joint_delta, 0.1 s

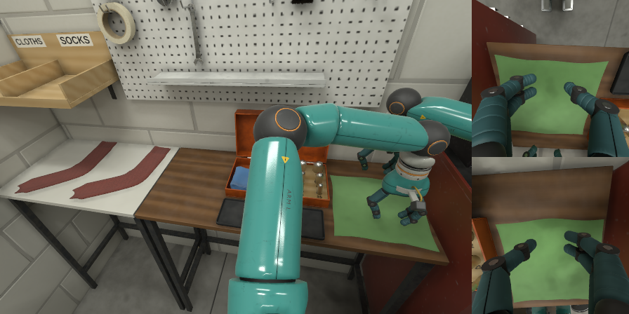R joints 134 42 -87 63 -79 89 -37, 652 -74 77, 12 -2 -99, -7 -100 2, 42, tips 0 -30 146, 12 29 146, -12 29 147. L joints 150 37 -98 93 121 -75 -15, 459 -57 77, 0 -2 -100, 7 100 -2, 42, tips 0 30 146, 12 -29 147, -12 -29 146. Torso joints 318. Base. Camera 8 231 596, 78 17 -61, 16 -98 -7

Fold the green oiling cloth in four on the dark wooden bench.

R472503492524486467515501t500500500i500500500m500500500 L480491476517478541511501t500500500i500500500m500500500 T501 B500500500
